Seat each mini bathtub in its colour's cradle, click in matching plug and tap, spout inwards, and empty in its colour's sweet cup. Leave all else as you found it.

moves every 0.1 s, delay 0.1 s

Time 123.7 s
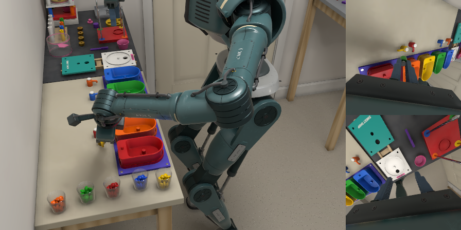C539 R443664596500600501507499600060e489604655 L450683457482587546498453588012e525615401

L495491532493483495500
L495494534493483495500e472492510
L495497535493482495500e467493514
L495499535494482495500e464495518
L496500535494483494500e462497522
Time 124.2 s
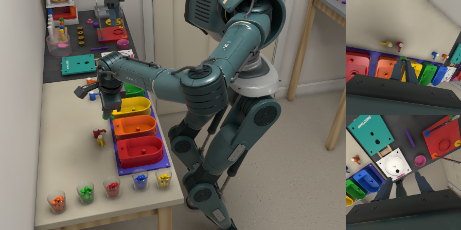C539 R443664596500600501507499600060e489604655 L448680475478594527466467588012e509611407

L497501535494483494500e462497525
L496500536495483494500e462497529
L497500536495483493500
L497499536495483492500
L498500536496483492500
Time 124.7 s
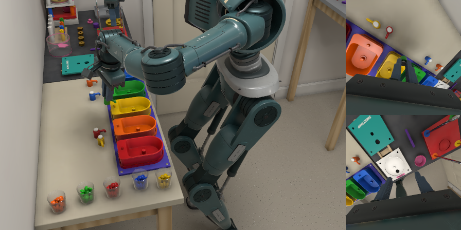C539 R443664596500600501507499600060e489605655 L446680495485598510437483576012e489610425

L498500537497484492500
L498500537497484493500
L498500536497484493500e478501541
L498501534498486493500e482500539
L499504525499490494500
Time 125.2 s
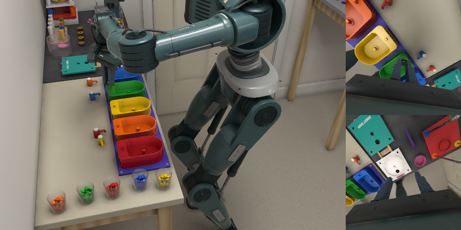C539 R443664596500600501507499600060e489604655 L445680514498600501416498555012e476611447

L500507514500494497500
L500505505500497499500
hold
hold
L498500500
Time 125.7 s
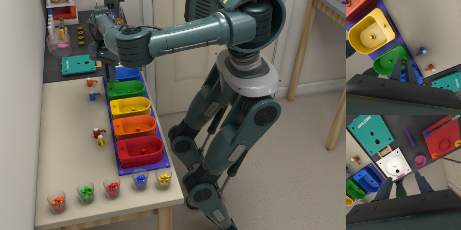C539 R443664596500600501507499600060e489604655 L445682518501600500413501550012e475613451

L497501499
hold
L499502499
L500502500
L500503500
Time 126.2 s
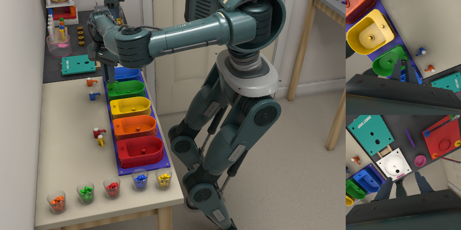C539 R443664596500600501507499600060e489604655 L444683518501600500413501550012e475613451

L500503500
L500504500
L500504500
hold
hold
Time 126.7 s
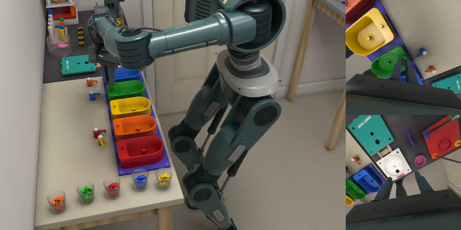C539 R443664596500600501507499600060e489604655 L445685518501600500413501550012e475614451

hold
L500503500
L500507500
L500509500
L500510500
L500511500
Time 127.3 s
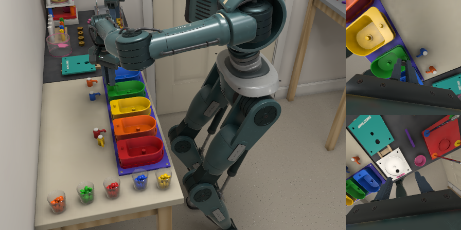C539 R443664596500600501507499600060e489604655 L445686518501600500413500550012e475615452

L500513500
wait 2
L500509500
L500504500
L500501500
L500498500
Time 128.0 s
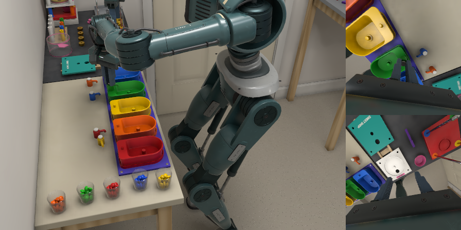C539 R443664596500600501507499600060e489604655 L445686518501600500413500550012e475615451

L500497500
hold
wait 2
L500501500
L500503500500500500511
hold
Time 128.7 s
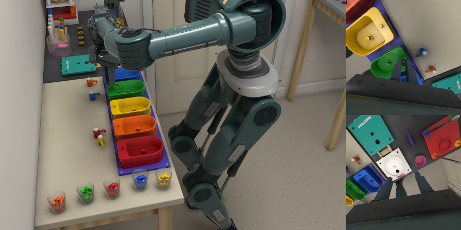C539 R443664596500600501507499600060e489604655 L445685518501600500413500550012e475615451

hold
hold
L499498500
L499490500
L495484500500501500500
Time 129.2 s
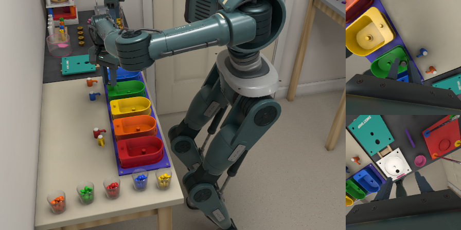C539 R443664596500600501507499600060e489604655 L444686518501600500413500550023e475615451

L480490502500506500500
L464500504500511500511
L461513505500512500500e494506526
L467521505500511500500e495510527
L479523503500508500500e498513520
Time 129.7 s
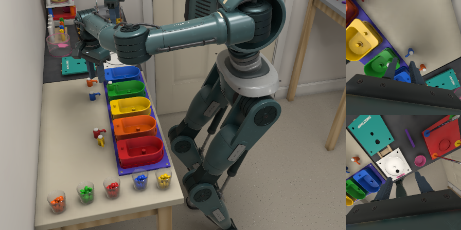C539 R443664596501600501507499600060e489604655 L430685520501600500422501562034e472616462

L491520501500504501500e500509509
L498512499e500504502
Le500503500
hold
hold
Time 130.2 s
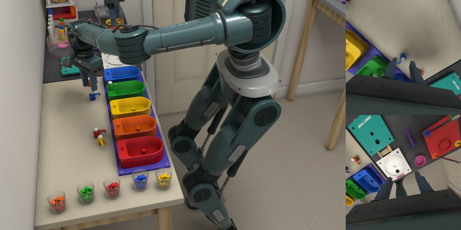C539 R443664596500600501507499600060e489604655 L427691520501600500425500566034e473619464

L500512501
L501523501
L501525501
L500519500500499500500
L500512500
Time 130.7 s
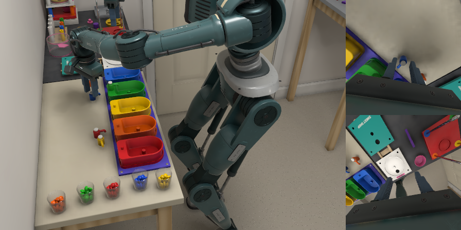C539 R443664596501600501507499600060e489604655 L427700521501600500425500566034e473624466

L500507500
hold
hold
L500500500500500500466
hold
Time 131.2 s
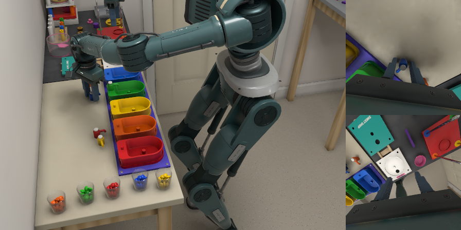C539 R443664596500600501507499600060e489604655 L427703520501600500425500566034e474625467

hold
hold
hold
hold
L500497500
L501486502500501500500
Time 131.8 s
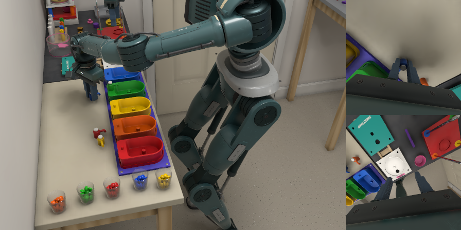C539 R443664596500600501507499600060e489604655 L427703520501600500425500566019e474625467

L502473505500502500500
L509468517500506500500e496481502
L517469532500509500500e495480512
L522476542500510499500
L523485544500510499500
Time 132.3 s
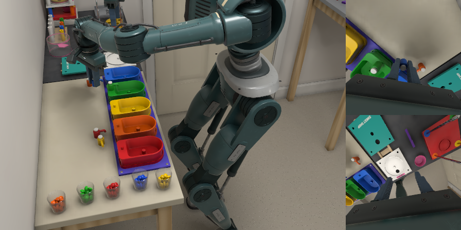C539 R443664596501600501507499600060e489605655 L432688530500600500432500573019e472617471

L518495533500508500500
L511502520500505500500
L505504508
L501502503
hold
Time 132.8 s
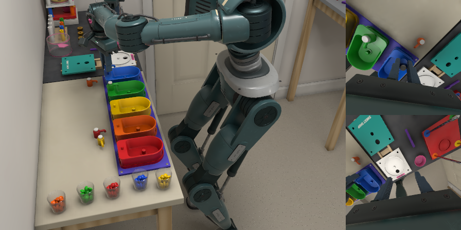C539 R443664596500600501507499600060e489604655 L439687543501600500439500580019e472617477

hold
L500501499
L500502499500500501500
L500503499
L500503500
L499504500
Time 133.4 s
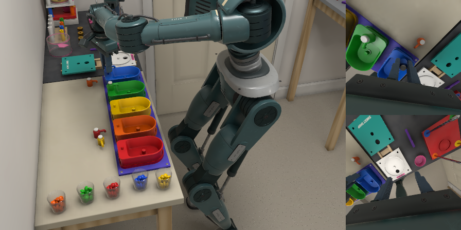C539 R443664596500600501507499600060e489604655 L439687543500600500439500579019e472618477

L499505500
L500506500
L500508500
L500509500
L500508500
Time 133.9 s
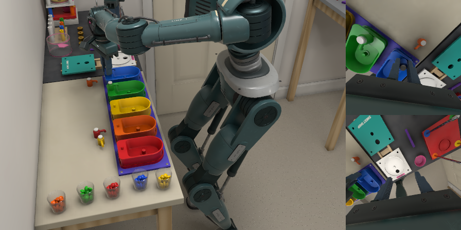C539 R443664596500600501507499600060e489604655 L439690543500600500439500579019e472619478

L500510500
L500512500
hold
L500511500
L500507499
L500503499
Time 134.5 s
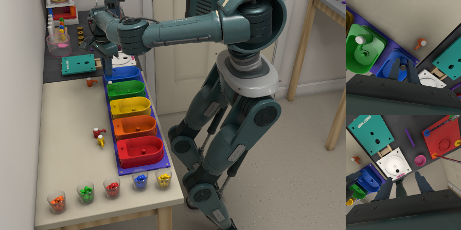C539 R443664596500600501507499600060e489604655 L439691543500600500439500579019e472620478

L500500500
L500497500
hold
hold
L500499500
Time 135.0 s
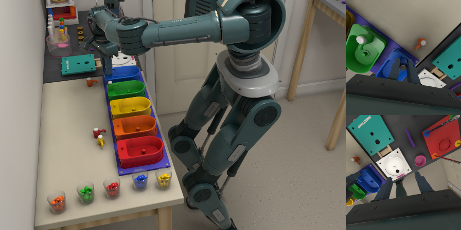C539 R443664596500600501507499600060e489605655 L439690543500600500439500579019e472619477

hold
hold
L500502500
L500503500500500500511
L500503500
Le500497500
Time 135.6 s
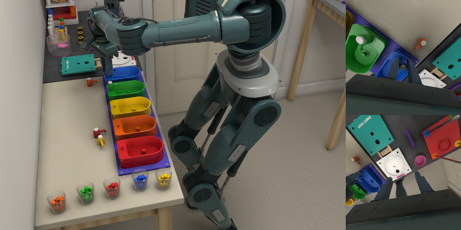C539 R443664596500600501507499600060e489604655 L439690543500600500439500579028e472620478

hold
L500498500
L500489500
L498479499499501500500
L490479499498504503500
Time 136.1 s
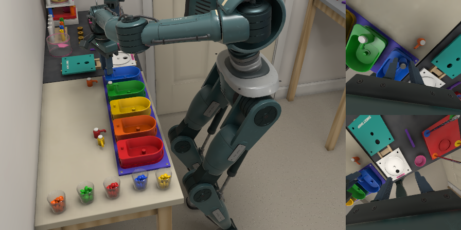C539 R443664596501600501507499600060e489604655 L439687543500600500439500580030e472618477

L480485499496508505504
L473494498495511507500
L469500498495513509500
L470509499495513509500
L474516499495512509500
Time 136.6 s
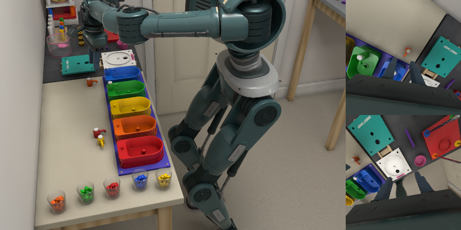C539 R443664596500600501507499600060e489604655 L426683542488599494455500589034e472614482

L484520500497509507500e502506509
L492518500499505505500
L497511500
hold
hold
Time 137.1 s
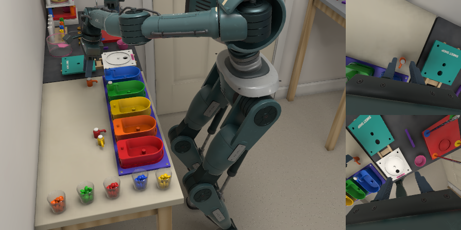C539 R443664596500600501507499600060e489604655 L420691542478597492465500594034e473617487

hold
L501512500499500500500
L501524501499499500500
L501525501
L500518501
L500512500
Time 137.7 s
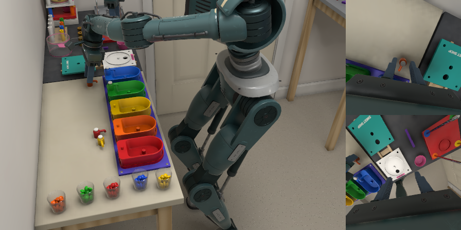C539 R443664596501600501507499600060e489604655 L420698542478597491464501593034e474622489

L500507500
L500503500
L500501500
L500500500500500500466
hold
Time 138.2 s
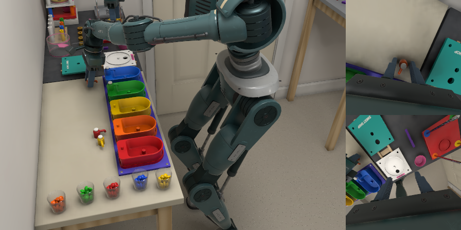C539 R443664596500600501507499600060e489604655 L420702542478597491464500593034e475624490

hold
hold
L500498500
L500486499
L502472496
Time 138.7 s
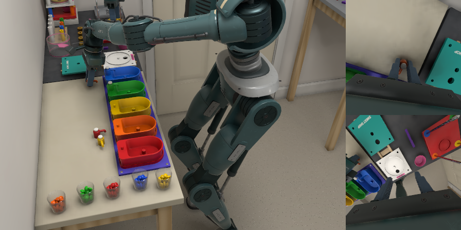C539 R443664596500600501507499600060e489604655 L420701542478597491464501593020e474623489

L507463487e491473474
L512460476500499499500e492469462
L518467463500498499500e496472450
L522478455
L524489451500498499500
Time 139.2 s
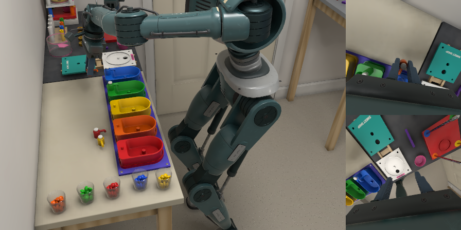C539 R443664596500600501507499600060e489604655 L425684532478597491463500593021e471611474

L526496449
Re501500500 L526499449500498499500e514491448
L526501448e518491450
L526501448499498500500e522492452
L525501449e525494454
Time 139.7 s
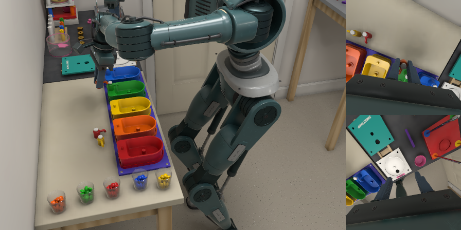C539 R443664596500600501507499600060e489604655 L439680503479597491461500592020e479604439

L525501449500498499500e530496454
L525502449e533495457
L525505451500499499500
L524506454499498500500
L517511467
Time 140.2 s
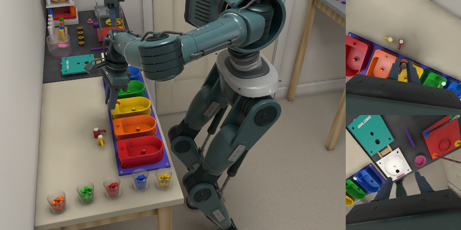C539 R443664596500600501507499600060e489604655 L452682475479597491458500591020e497603416

L509514482
L504510492
hold
hold
hold
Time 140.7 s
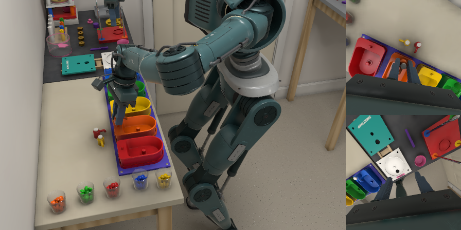C539 R443664596500600501507499600060e489604655 L456686468479597490457500590020e501605413

L498500501
L497501501501500499500
hold
L500502501
L500502501
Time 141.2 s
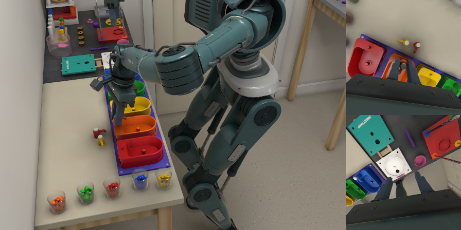C539 R443664596500600501507499600060e489604655 L455686468480598490457500590020e501605413

L500503500
L500504500
L500505500
L500506500
L500508500
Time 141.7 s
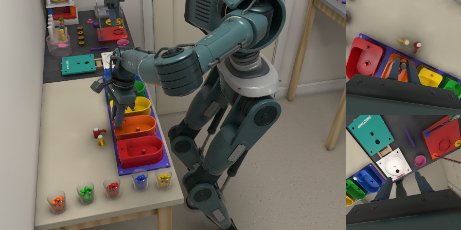C539 R443664596500600501507499600060e489604655 L456688469480598490457500590020e500606413

L500509500
L500508500
L500510500
L500512500
hold
L500511500
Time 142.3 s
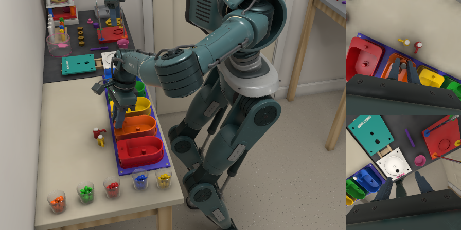C539 R443664596500600501507499600060e489604655 L456690469479597490457500590020e500608413

L500507500
L500503500e499497500
L500500500
L500497500
hold
hold
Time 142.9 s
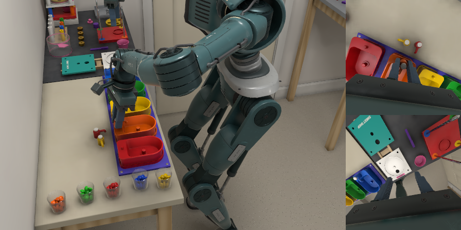C539 R443664596501600501507499600060e489604655 L456689469480598490457500590020e500606413

hold
L500501500
L500503500500500500511
hold
hold
hold
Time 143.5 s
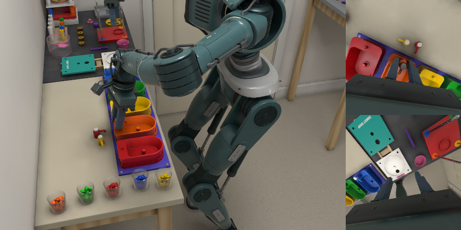C539 R443664596500600501507499600060e489604655 L456690469480598490457500590031e500607413

L500498500
L500488500
L497476500500499499500
L485473501502497495500
L472478503505494491500
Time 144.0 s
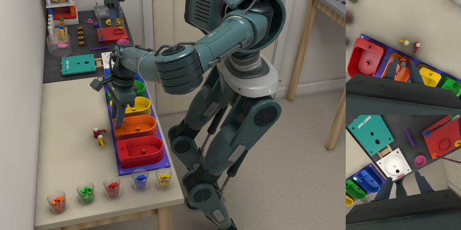C539 R443664596500600501507499600060e489604655 L454683469481598491456500590031e500603414

L464493505507493489500
L464509505507493488495
L474519503506495491500e481513518
L488521501504497496500e490510510
L497514500e497505503
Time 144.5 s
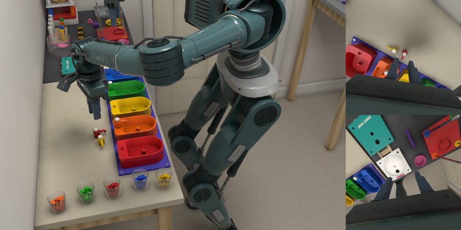C539 R443664596500600501507499600060e489604655 L439683471500600499447500585026e491606422

Le499502501
hold
hold
L500512499500498500500
L500523499499496500500
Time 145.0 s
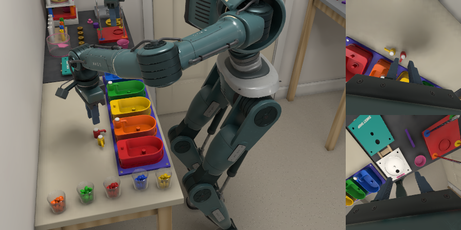C539 R443664596500600501507499600060e489604655 L438687471500600501446500584026e490607423

L500525500
L500518500500499500500
L501512500
L500507500
L500504500
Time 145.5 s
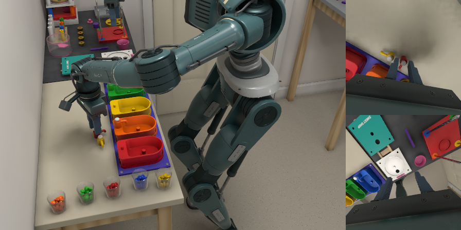C539 R443664596500600501507499600060e489604655 L438698471501600500443500582026e489613424

hold
hold
L500500500500500500474
hold
hold
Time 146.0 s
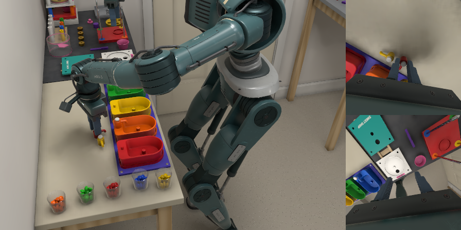C539 R443664596500600501507499600060e489604655 L438698471501600500443500582013e489613424

hold
L500498500
L500489499
L501476498
L505465495500501500500
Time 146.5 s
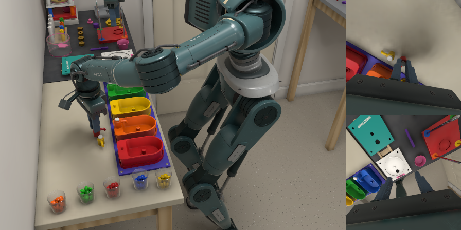C539 R443664596501600501507499600060e489604655 L439693470501600500443500582012e490611423

Re500499500 L510460489500503500500e514477485
L519465479500504500500e522479479
L526475471500504499500e532485473
L530487466500505499500e537493472
L532496464500505499500e539498474
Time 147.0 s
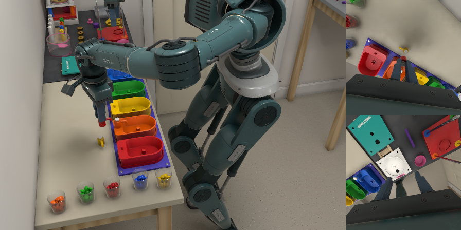C539 R443664596501600501507499600060e489604655 L449677458501600500449500586012e504602411

L533502464500505500500e540500477
L530507467500504500500
L520511477500503500500
L510514488
L503510496
